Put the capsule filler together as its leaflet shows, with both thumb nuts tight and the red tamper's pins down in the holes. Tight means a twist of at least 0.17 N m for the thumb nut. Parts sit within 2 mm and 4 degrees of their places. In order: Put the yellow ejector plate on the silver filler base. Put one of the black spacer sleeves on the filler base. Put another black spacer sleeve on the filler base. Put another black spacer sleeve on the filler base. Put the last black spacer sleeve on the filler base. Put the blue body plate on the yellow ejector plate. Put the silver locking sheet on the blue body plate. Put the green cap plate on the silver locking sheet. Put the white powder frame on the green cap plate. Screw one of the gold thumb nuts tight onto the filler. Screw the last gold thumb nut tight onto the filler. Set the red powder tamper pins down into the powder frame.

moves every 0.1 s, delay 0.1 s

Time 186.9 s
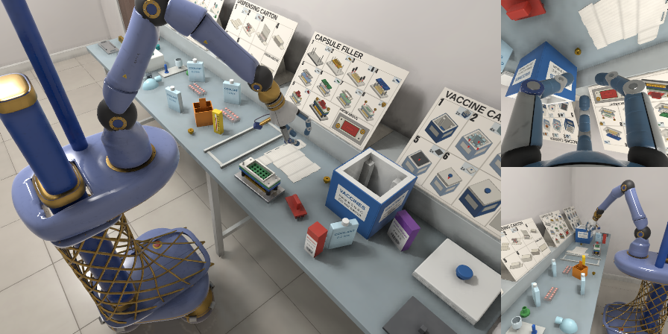C544 R542677464551586505533475591038t500473647i523513646m477513646e446573461

B492451500
B493452500
B493454500
B493457500
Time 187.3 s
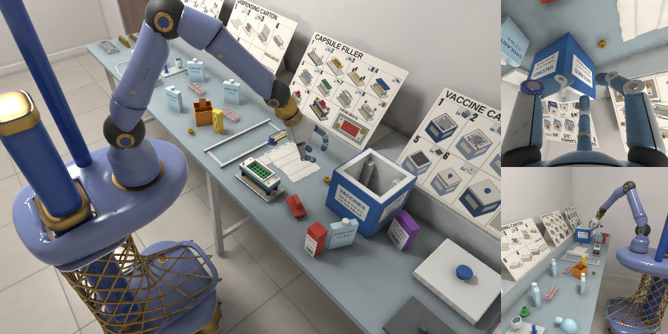C544 R552677445551586505533475591038t500473647i523513646m477513646e457573442

B494462499
R499499501 B495467499
B496472500
B497478500
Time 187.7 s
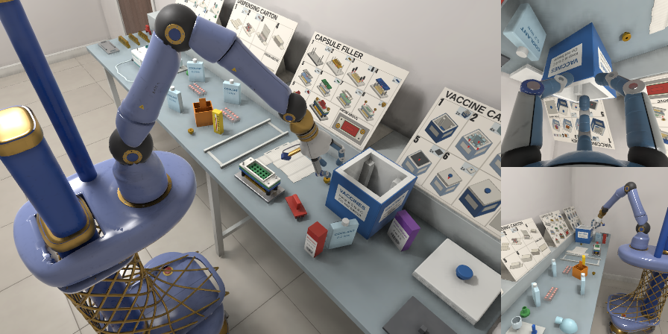C544 R560677430551586505533475591038t500473647i523513646m477513646e464573429

B497485500
B498493500
hold
hold
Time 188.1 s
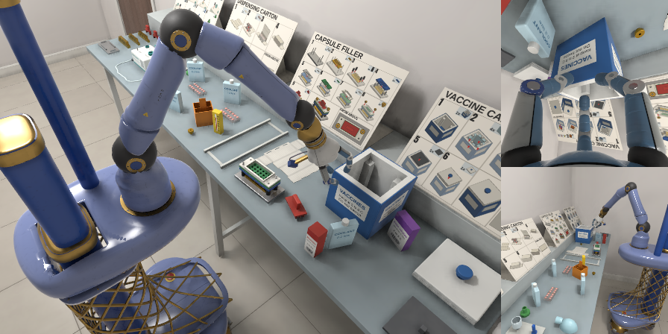C544 R563677425551586505533475591038t500473647i523513646m477513646e466573425

hold
hold
R505499522498494503500
R511499542497488507500
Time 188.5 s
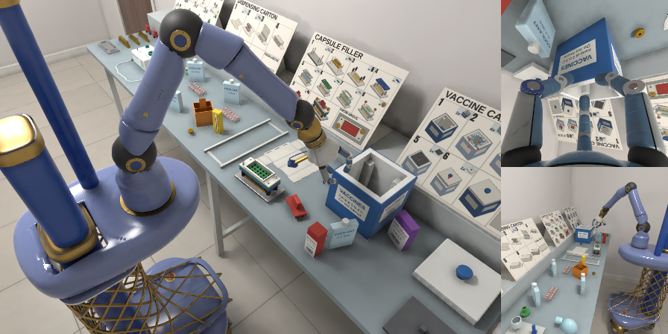C544 R563677426550586505533476591038t500473647i523513646m477513646e466573427

R512500546496487511500
R509499540496488514500
R506499536496490515500
R506499536496491516500
